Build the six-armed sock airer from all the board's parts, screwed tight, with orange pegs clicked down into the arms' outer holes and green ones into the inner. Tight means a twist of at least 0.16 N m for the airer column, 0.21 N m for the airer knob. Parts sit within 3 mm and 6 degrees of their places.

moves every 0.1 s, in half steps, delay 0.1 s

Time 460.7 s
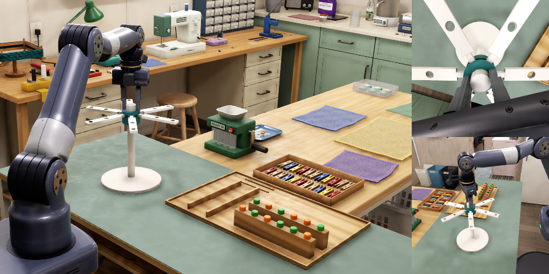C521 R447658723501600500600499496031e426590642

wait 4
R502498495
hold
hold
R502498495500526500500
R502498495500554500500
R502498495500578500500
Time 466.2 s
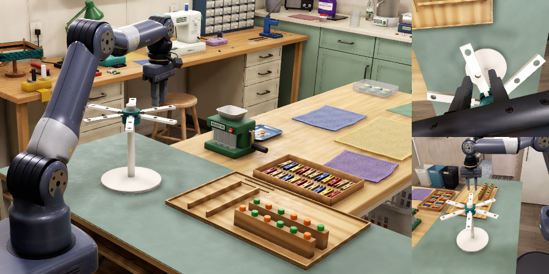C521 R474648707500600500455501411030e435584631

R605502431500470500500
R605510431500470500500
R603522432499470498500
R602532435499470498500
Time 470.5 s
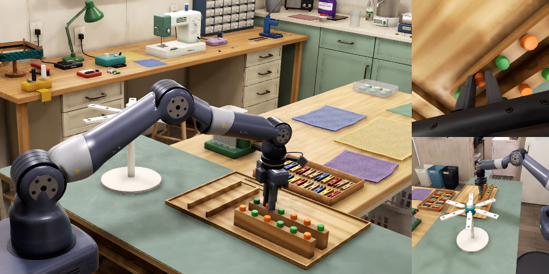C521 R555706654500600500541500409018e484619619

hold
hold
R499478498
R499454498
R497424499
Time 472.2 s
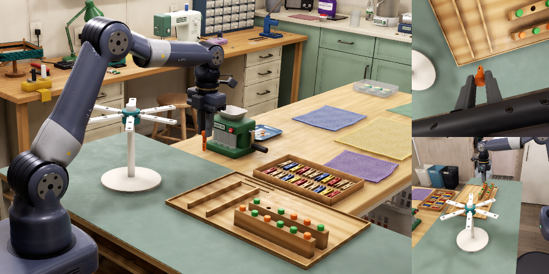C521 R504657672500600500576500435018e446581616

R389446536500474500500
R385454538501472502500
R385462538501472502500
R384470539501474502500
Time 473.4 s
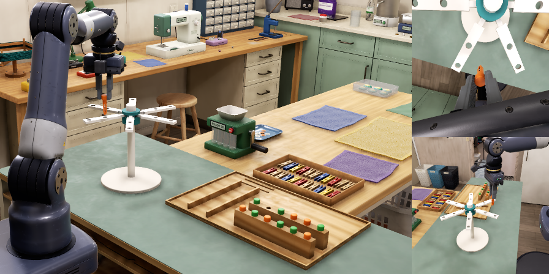C521 R428643699501600500600500491018e416573615

R448508516500490500500
R468512508500494500500
R484516503501496502500
R494510501
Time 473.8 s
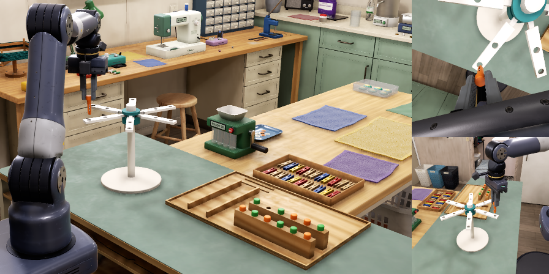C521 R418645702500600500600500498017e413574619

hold
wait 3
R503498496
R505500496
hold
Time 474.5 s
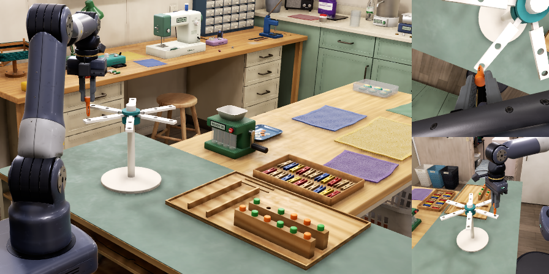C521 R417646702500600500600500499017e413574619

hold
hold
R503502496499500498500
R504506494497500499500
R502512495
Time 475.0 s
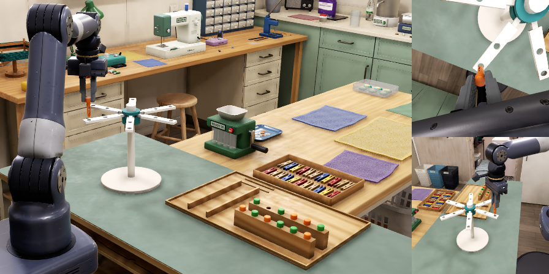C521 R418647702500600500600500499017e413574619

R502518495
R500524496
R501528497
R501530497
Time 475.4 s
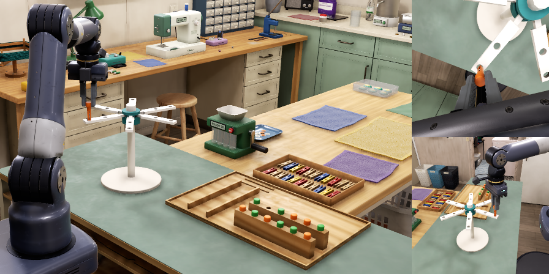C521 R418651702500600499600500499017e413574620

R503532496
R501530497
R501530497
R501528497
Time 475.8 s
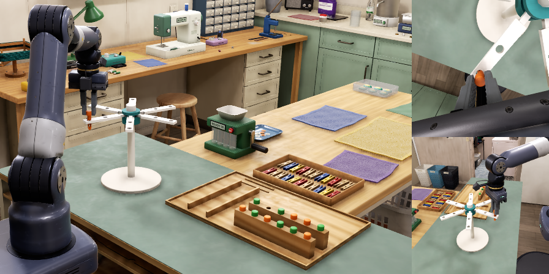C521 R418658702500600499600500499017e413575622

R501526497
R501524497
R503528496
R504528498
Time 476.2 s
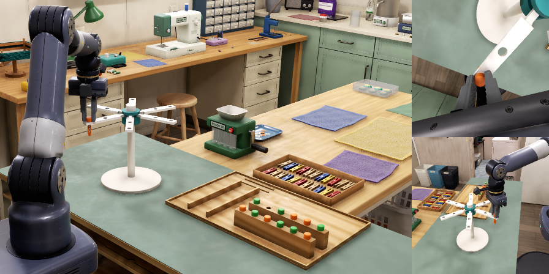C521 R418662702500600499600500499018e413576623

R504524498
R504506498
R504488498
R502484499
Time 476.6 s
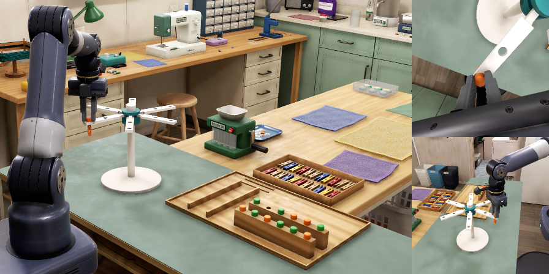C521 R418662702500600500600500499018e413576623

hold
hold
hold
R501496497502500499513
hold
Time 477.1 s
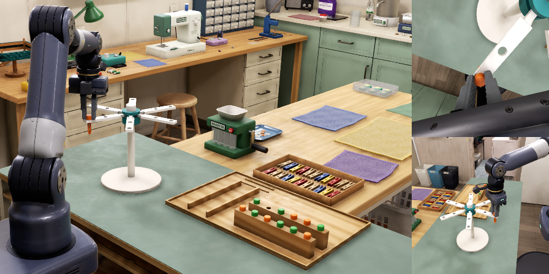C521 R418660702500600499600500499017e413576623

hold
hold
R503488496
R503470496
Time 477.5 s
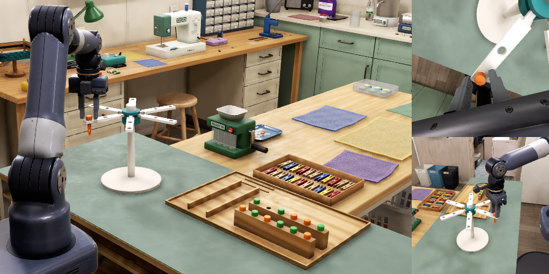C521 R418660702500600499600500499030e413575622

R519460489500504500500
R550462470499512498500
R580468454501518497500
R598472445502524499500
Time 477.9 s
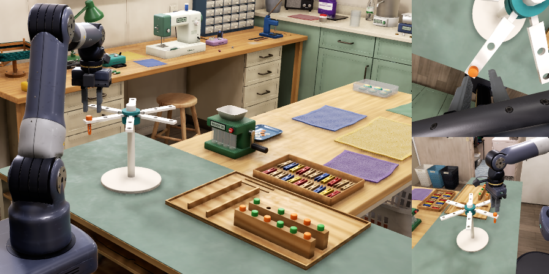C521 R425652698501600499600499493030e415573616

R610474438501526497500
R610478438499526498500
R610486438499528498500
R612496437501528497500
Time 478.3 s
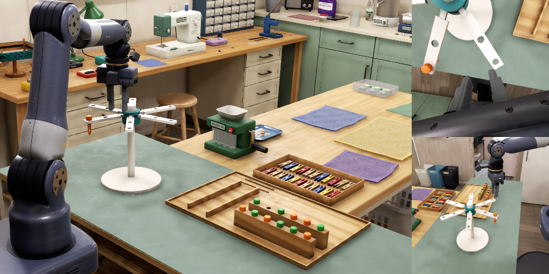C521 R445647687501600500597499476030e419570609

R614504436501528497500
R613514439501526497500
R609524440501526497500
R608532438501528497500
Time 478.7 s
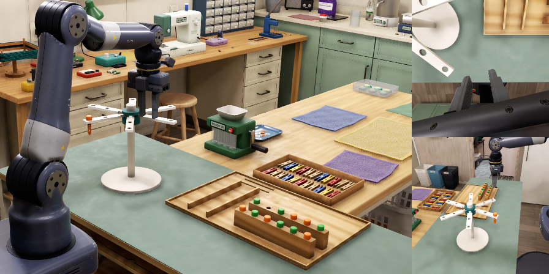C521 R472649672502600500589498454030e426570604

R607538441500528496500
R605542442500526496500
R605544442501526497500
R605546442501526497500
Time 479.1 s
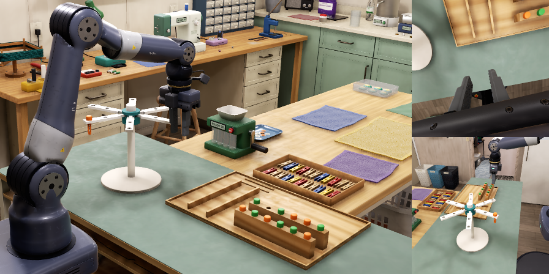C521 R492656660504600500579497439030e433572604

R607546441501528497500
R605544442501528497500
R604544443503526496500
R604546443503526496500
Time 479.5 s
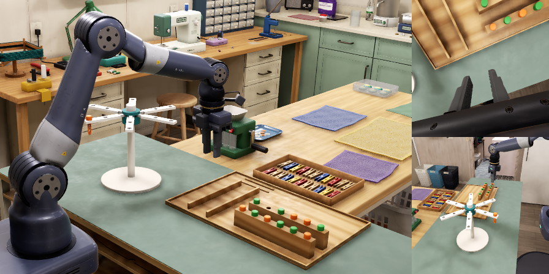C521 R515666648505600500565497424030e446577605

R604546440501526497500
R604544443501526497500
R604546443501526497500
R604546443503526496500
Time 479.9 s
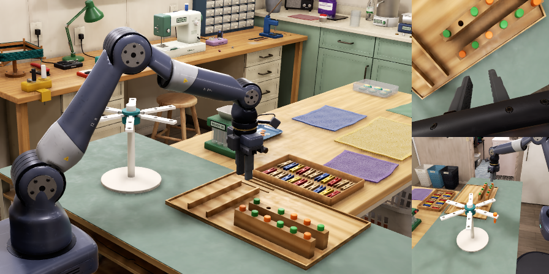C521 R541677633506600501547498412030e466589604

R604546443503528496500
R600542444504526498500
R594542447502524499500
R583538455501522497500
